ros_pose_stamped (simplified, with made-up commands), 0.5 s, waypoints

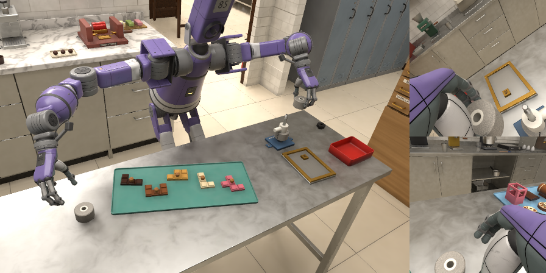R 493 -667 95, 30 36 -88, 76 -65 0, 70, tips 15 4 124, 24 89 126, 7 89 125, -10 40 67. L 475 289 198, 0 -1 -100, -100 0 0, 49, tips 15 -15 124, 24 -79 125, 5 -78 125, -10 -42 56. Base. Camera 1281 -691 833, -68 44 -58, 49 87 8
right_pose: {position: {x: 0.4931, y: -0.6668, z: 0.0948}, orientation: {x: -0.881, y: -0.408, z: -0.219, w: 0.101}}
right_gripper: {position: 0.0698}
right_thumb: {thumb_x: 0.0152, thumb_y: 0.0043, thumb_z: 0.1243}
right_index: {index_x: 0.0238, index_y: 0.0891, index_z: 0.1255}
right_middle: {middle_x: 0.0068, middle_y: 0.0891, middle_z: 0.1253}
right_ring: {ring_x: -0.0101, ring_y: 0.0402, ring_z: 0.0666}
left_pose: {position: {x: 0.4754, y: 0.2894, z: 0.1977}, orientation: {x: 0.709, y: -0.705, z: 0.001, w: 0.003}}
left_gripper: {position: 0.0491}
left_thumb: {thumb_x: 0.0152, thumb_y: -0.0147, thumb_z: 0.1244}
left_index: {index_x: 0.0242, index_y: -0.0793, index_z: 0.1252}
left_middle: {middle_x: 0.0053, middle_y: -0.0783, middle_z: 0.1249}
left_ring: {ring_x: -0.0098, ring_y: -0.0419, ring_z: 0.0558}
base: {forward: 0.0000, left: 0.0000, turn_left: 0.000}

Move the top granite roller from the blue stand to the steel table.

right_pose: {position: {x: 0.4936, y: -0.6669, z: 0.0955}, orientation: {x: -0.881, y: -0.408, z: -0.219, w: 0.101}}
right_thumb: {thumb_x: 0.0153, thumb_y: 0.0042, thumb_z: 0.1243}
right_index: {index_x: 0.0238, index_y: 0.0893, index_z: 0.1255}
right_middle: {middle_x: 0.0063, middle_y: 0.0898, middle_z: 0.1253}
right_ring: {ring_x: -0.0100, ring_y: 0.0397, ring_z: 0.0675}
left_pose: {position: {x: 0.4714, y: 0.3836, z: 0.1177}, orientation: {x: 0.709, y: -0.705, z: 0.000, w: 0.003}}
left_gripper: {position: 0.0346}
left_thumb: {thumb_x: 0.0192, thumb_y: -0.0593, thumb_z: 0.1084}
left_index: {index_x: 0.0218, index_y: -0.0537, index_z: 0.1192}
left_middle: {middle_x: 0.0051, middle_y: -0.0549, middle_z: 0.1170}
left_ring: {ring_x: -0.0098, ring_y: -0.0419, ring_z: 0.0557}
base: {forward: 0.0002, left: 0.0002, turn_left: 0.000}
